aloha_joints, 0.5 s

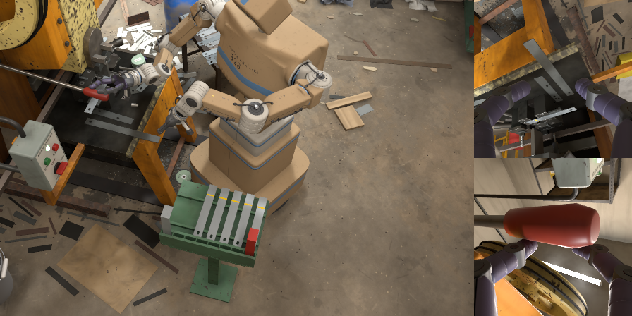R joints 32 31 -41 108 42 -23 -54, 599 -277 324, 95 -4 30, -5 95 29, 34, tips 0 -24 146, 0 26 147. L joints 100 -3 -84 67 -70 3 -14, 460 -65 176, 13 -45 -88, 99 11 9, 45, tips 0 31 146, 0 -31 146. Torso joints 321. Base. Camera 1111 885 1655, -42 -37 -83, -71 70 5
[1.742, -0.058, -1.462, 1.164, -1.217, 0.056, -0.242, 0.36, 0.000, 0.031, 0.146, 0.000, -0.031, 0.146, 0.560, 0.539, -0.724, 1.887, 0.739, -0.404, -0.935, 0.27, 0.000, -0.024, 0.146, 0.000, 0.026, 0.147, 0.321, 0.000, 0.000, 0.000]

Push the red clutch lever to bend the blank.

[1.742, -0.059, -1.463, 1.160, -1.217, 0.058, -0.244, 0.36, 0.000, 0.031, 0.146, 0.000, -0.031, 0.146, 0.583, 0.548, -0.736, 1.907, 0.744, -0.448, -0.940, 0.30, 0.000, -0.029, 0.146, 0.000, 0.026, 0.147, 0.322, 0.000, 0.000, 0.000]
